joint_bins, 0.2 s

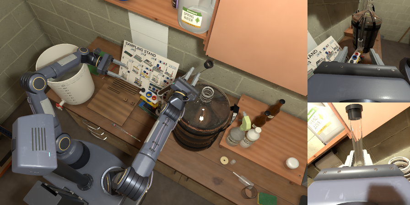R joints -40 1 -38 94 6 -9 3, 600 -293 602, 100 0 7, 3 -88 -48, 27. L joints 10 26 6 84 55 69 -106, 552 108 395, 23 -93 -29, -97 -23 -1, 69. Torso joints 580. Base. Camera 8 -456 1448, 39 25 -89, 51 -86 -2

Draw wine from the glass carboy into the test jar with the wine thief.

127 127 128 130 133 126 123 0 128 128 128 128 128 128 128 159 128 128 128 128
